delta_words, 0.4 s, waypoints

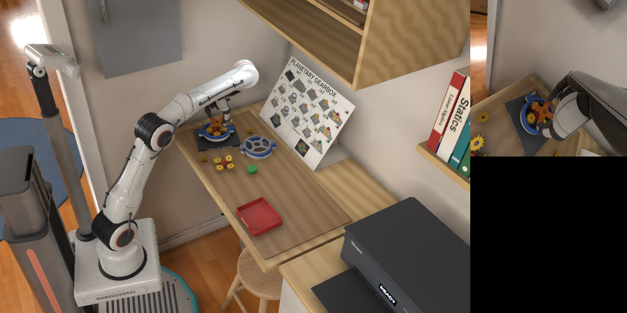R -66 1128 1498, 0 100 0, -70 0 71, 41, tips 21 24 177, 21 108 178, 9 64 89, -15 61 80, -31 60 72. Base. Camera 1245, 1 67 75, 100 -1 0

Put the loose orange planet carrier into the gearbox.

R left 2 down 8 away 5 ccw 2 close 16t501510499i501492499m500499501r500500500l501499500 B499500500
